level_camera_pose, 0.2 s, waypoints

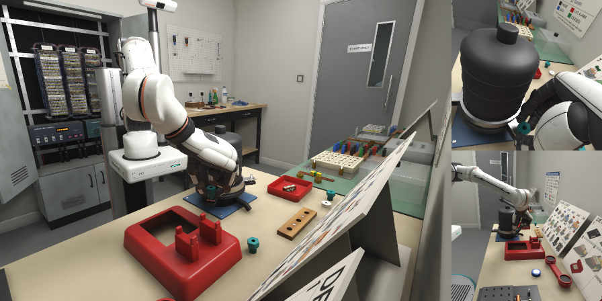R -39 272 564, -8 96 26, 95 0 31, 16, tips 21 48 176, 34 86 178, 8 85 178, -14 57 89, -30 57 80. Base. Camera 361, 0 29 96, 100 -1 0
R490568391492596526595500531016t500500500i500500500m500500500r500500500l500500500 B500500500

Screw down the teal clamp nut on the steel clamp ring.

R490568391500596527600500501002t501510497i499496499m500495498r500500496l501501497
